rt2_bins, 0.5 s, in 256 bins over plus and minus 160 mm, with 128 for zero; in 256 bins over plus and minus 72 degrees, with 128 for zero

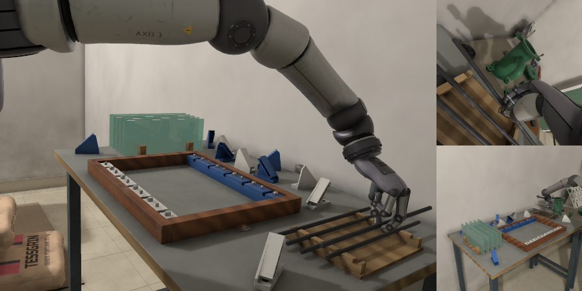R 501 -543 864, 0 0 -100, -36 -93 0, 3, tips 13 31 104, 19 48 105, 5 47 106, -9 36 48. Base. Camera -164 -631 1113, 81 54 -22, 56 -82 7

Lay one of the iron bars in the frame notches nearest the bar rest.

0 117 218 132 128 128 127 255 128 128 128 128 128 128 128 128 128 128 128 128 128 128 128
